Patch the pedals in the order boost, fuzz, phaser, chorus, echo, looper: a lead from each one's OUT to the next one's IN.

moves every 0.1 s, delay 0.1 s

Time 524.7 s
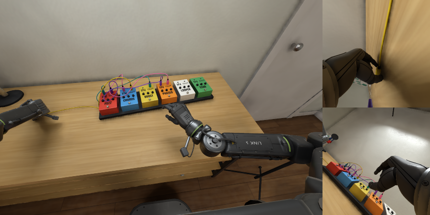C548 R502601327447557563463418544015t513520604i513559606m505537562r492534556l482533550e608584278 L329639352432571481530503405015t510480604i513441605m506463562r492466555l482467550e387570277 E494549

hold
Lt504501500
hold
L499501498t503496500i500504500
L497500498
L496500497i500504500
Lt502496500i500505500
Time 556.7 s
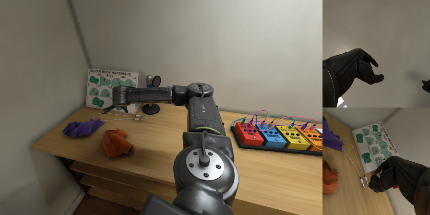C534 R453602393513596526464480591015t513520604i513559606m505537562r492534556l482533550e532561351 L367595235435564540555577466015t513480604i513441605m506463562r491466555l482467550e417591134 E436534

R515524549494523496500e471499505
R513531546494523496500
R512537543494523497500
R510544538494523497500
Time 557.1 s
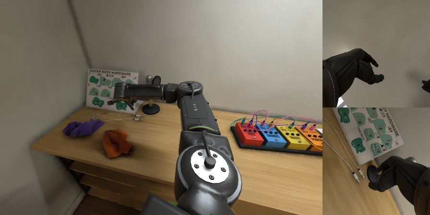C534 R457610407521597515486488598015t513520604i513559606m505537562r492534556l482533550e525561352 L367595235435564540555577466015t513480604i513441605m506463562r491466555l482467550e417591134 E436534

R510549533495522496500
R508550526496517497500
R506546520498512498500
R504536513
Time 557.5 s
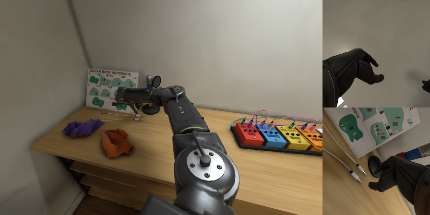C534 R461628418527596501510496599015t513520604i513559606m505537562r492534556l482533550e508567352 L367595235435564540555577466015t513480604i513441605m506463562r491466555l482467550e418591134 E436534

R503526508
R502516504501501500500
R501508502
R501503500
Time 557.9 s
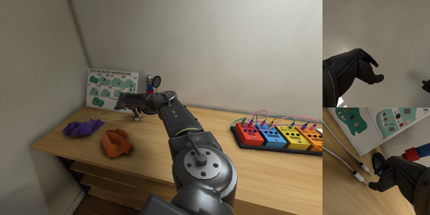C534 R462635420528596501513496599015t513520604i513559606m505537562r492534556l482533550e504571351 L367595235435564540555577466015t513480604i513441605m506463562r491466555l482467550e418591134 E436534

hold
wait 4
R500499498
hold
R500498498
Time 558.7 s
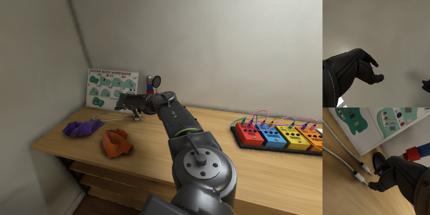C534 R462635420527596501513495599015t513520604i513559606m505537562r492534556l482533550e504571351 L367595235435564540555577466015t513480604i513441605m506463562r491466555l482467550e418591134 E436534

hold
hold
R491506497500499500500
R483514495
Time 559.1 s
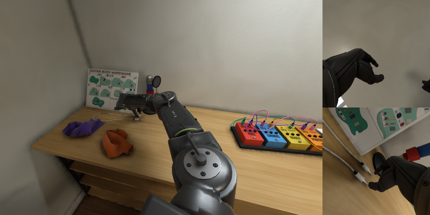C534 R461635420527596501513495599015t513520604i513559606m505537562r492534556l482533550e504571351 L367595235435564540555577466015t513480604i513441605m506463562r491466555l482467550e418591134 E436534

R480520494
R485520495500499500500
R492517497
R497512498
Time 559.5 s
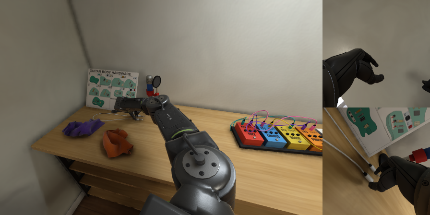C534 R456641419528596501512495599015t513520604i513559606m505537562r492534556l482533550e497575349 L367595235435564540555577466015t513480604i513441605m506463562r491466555l482467550e418591134 E436534

R500508499
R500504499
hold
hold
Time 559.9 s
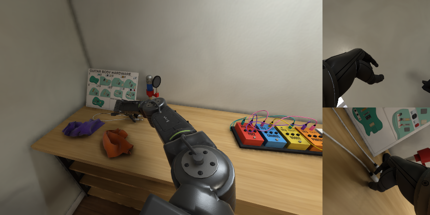C534 R455644419527596501511495599015t513520604i513559606m505537562r492534556l482533550e495577348 L367595235435564540555577466015t513480604i513441605m506463562r491466555l482467550e418591134 E436534

hold
R502500499t500502501i500496500
R502499499t500504501i500494500
Rt500504500i500494500
Rt500506500i500494500
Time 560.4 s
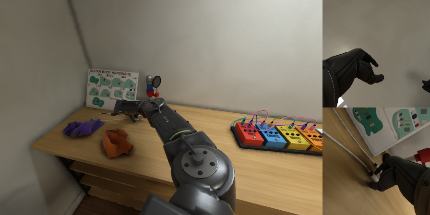C534 R455644419527596501511496599013t512521605i513556606m505537562r492534556l482533550e495577348 L367595235435564540555577466015t513480604i513441605m506463562r491466555l482467550e418591134 E436534

R502500500t500506500i500494500
Ri501494500
Rt501506500i501493500
R501498499t501507498i501493498
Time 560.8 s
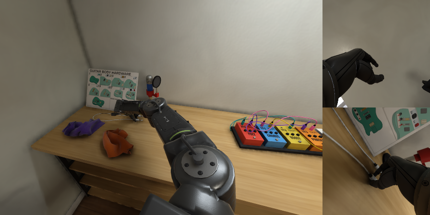C534 R455644419527596501511495599005t512526605i513550606m505537562r492534556l482533550e495577348 L367595235435564540555577466015t513480604i513441605m506463562r491466555l482467550e418591134 E436534

R503488498500498500500t502515494i503485493m500500498r500500498l500500498e507490505
R504477495500495500500t502522491i504479489m500500497l501500498
R504471487500488500500t501515495i502487494r500500497
R503472478500482500500t502511496i501490496m500500497l501501498
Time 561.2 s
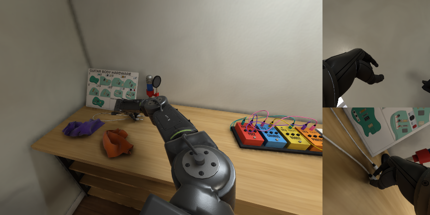C534 R456640418527596502508495600002t512528604i514548605m505537560r492534554l482533549e501572350 L367595235435564540555577466015t513480604i513441605m506463562r491466555l482467550e418591134 E436534

R501479470501477500500t503514495i502487495m500500497r500500498l501500498
R498485466500475500500t503516494i503484494r500500498
R497490464500474500500t503518494i503482493m500500497r500500498l500500498
R496491463500475500500t503520492i503480491r500500498l500500498
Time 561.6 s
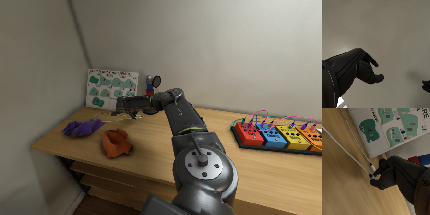C534 R455634410526596510483495598002t512528604i514549606m505537557r492534552l483533547e516567352 L367594235435564540555577466015t513480604i513441605m506463562r491466555l482467550e417591134 E436534

R496492464500477500500t503522491i503478489m500500498r499500498
R497493467500480500500t504523490i503477488m500500498r499500498l500500498
R498495477499487500500m500500498r500500498
R499497488499493500500i504478489m500501498r500501498l500501499
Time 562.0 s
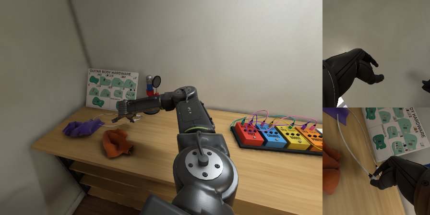C534 R454632400523596516461494592002t512528604i514548605m506537555r492534550l482533545e523566352 L367595235435564540555577466015t513480604i513441605m506463562r491466555l482467550e417591134 E436534

hold
Rt504517494i503484493l500501499
Rt503511497i502490496r500501499
Rl500501499
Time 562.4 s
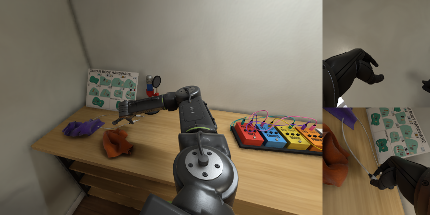C534 R454631397523596516455495589002t512528604i514548605m506538553r492535548l482534544e525566352 L367595235435564540555577466015t513480604i513441605m506463562r491466555l482467550e417591134 E436534

Ri499489496
Rr500501499
hold
hold
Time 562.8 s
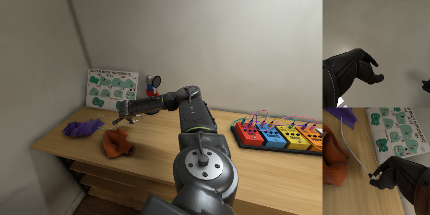C534 R454631397523596516455495589003t513527604i514549606m506538553r492536547l482535543e525566352 L367595235435564540555577466015t513480604i513441605m506463562r491466555l482467550e417591134 E436534

hold
E509500
E532501
E565501
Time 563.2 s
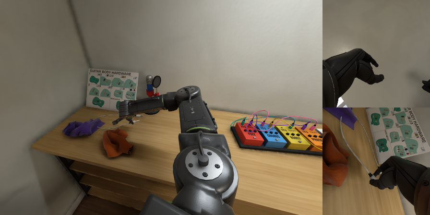C534 R456631398523596516457495590003t513527604i513549606m506538553r492536547l482535543e527566352 L367595237435564541554577465015t513480604i513441605m506463562r491466555l482467550e416591135 E436534

E598501
E621501
E627501
E615501
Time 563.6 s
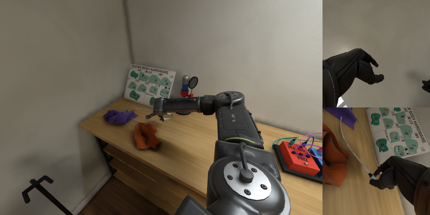C534 R513631402527596508488495599003t513527604i513549606m506538553r492536547l482535543e565566336 L377594278452564559540577450015t513480604i513441605m506463562r491466555l482467550e391591166 E455535

E587501
hold
hold
hold
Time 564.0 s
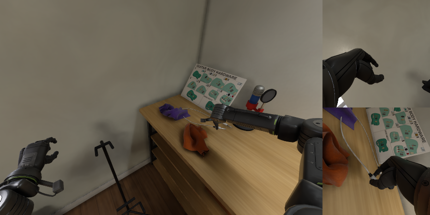C534 R584631379528596496530495595003t513527604i513549606m506538553r492536547l482535543e604565298 L409594323481564574516577438015t513480604i513441605m506463562r491466555l482467550e375591215 E479535

hold
hold
Rt501511497
hold
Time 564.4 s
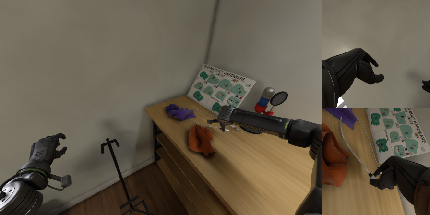C534 R586631378527596496531495595003t513527604i513549606m506538553r492536547l482535543e605565296 L410594324482564574515577438015t513480604i513441605m506463562r491466555l482467550e375591217 E480535

B499500499
B495501493
B488504483
B481506472
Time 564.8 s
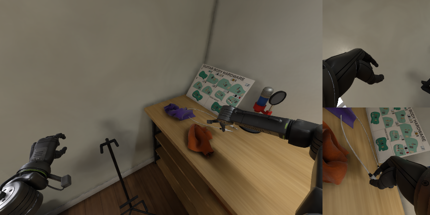C534 R586631378528596495531496595003t513527605i513549606m506538553r492536547l482535543e605565296 L410595324482564574515576437015t513480604i513441605m506463562r491466555l482467550e375590216 E480535

R500497496 B474508462
B468510453
B462513445
B458515438
